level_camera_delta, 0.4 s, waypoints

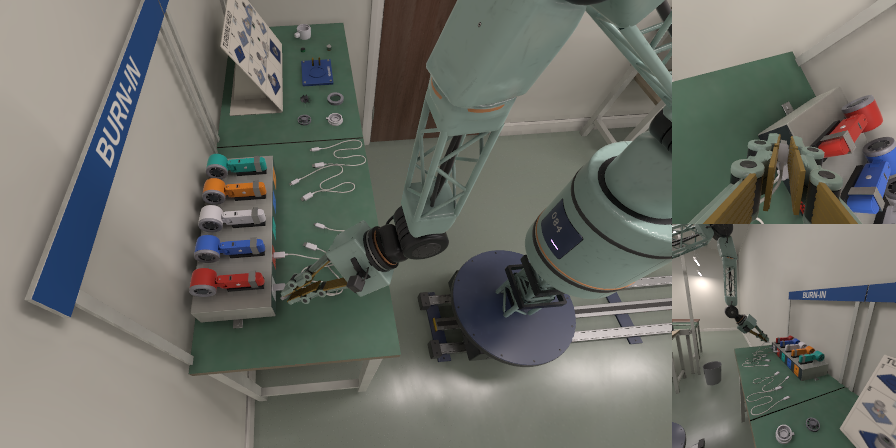R -103 783 298, -75 66 -10, -60 -60 54, 11. Base. Camera 892, -1 85 52, 100 1 0

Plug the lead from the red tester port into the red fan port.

R489449514554447502489 B500500500
